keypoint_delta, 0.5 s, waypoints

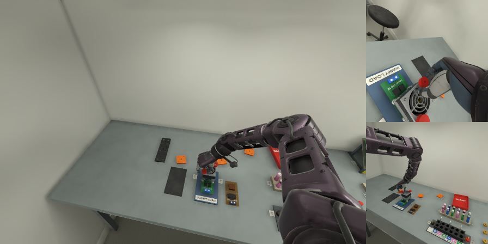R 97 649 393, -1 100 1, -99 -1 -14, 18, tips 13 18 104, 13 61 106, 5 36 62, -8 34 56, -18 33 50. Base. Camera 759, 0 66 75, 100 0 0

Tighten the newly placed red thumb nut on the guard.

R501500500482501513518501484t500508500i500493499m500500500r500500500l500500501 B500500500
